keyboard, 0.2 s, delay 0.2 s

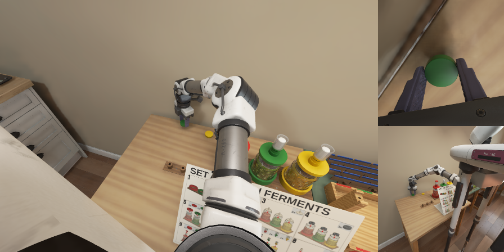R -25 628 627, 0 100 1, 54 1 -84, 42. Base. Camera 670, 0 73 69, 100 0 0

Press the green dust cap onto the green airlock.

> d35 r36 s20 e2 x10
